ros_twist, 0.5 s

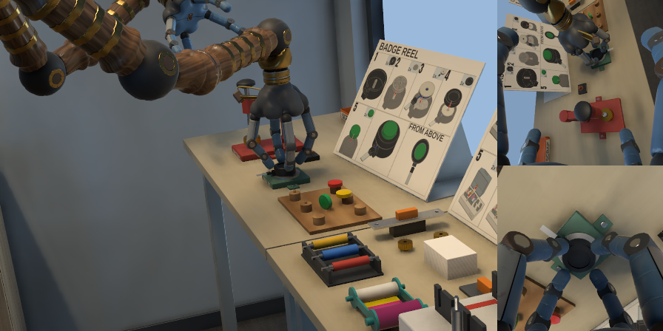R 702 145 52, 0 0 -100, 100 -10 0, 48, tips 0 -35 179, 34 0 179, 0 33 179, -34 0 179. L 634 401 297, 30 -78 -56, -93 -38 3, 195, tips 0 110 179, 110 0 179, 0 -110 179, -110 0 179. Camera 138 -1574 621, 26 92 -30, 95 -30 -11

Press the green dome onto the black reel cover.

right_twist: {linear: {x: 0.001, y: -0.017, z: 0.061}, angular: {x: 0.15, y: -0.21, z: 0.00}}
right_gripper: {position: 0.079}
right_thumb: {thumb_x: 0.000, thumb_y: -0.030, thumb_z: 0.000}
right_index: {index_x: 0.031, index_y: 0.000, index_z: 0.000}
right_middle: {middle_x: 0.000, middle_y: 0.031, middle_z: -0.001}
right_ring: {ring_x: -0.031, ring_y: -0.001, ring_z: -0.001}
left_twist: {linear: {x: 0.000, y: 0.000, z: 0.000}, angular: {x: 0.00, y: 0.00, z: 0.00}}
left_gripper: {position: 0.195}
left_thumb: {thumb_x: 0.000, thumb_y: 0.000, thumb_z: 0.000}
left_index: {index_x: 0.000, index_y: 0.000, index_z: 0.000}
left_middle: {middle_x: 0.000, middle_y: 0.000, middle_z: 0.000}
left_ring: {ring_x: 0.000, ring_y: 0.000, ring_z: 0.000}
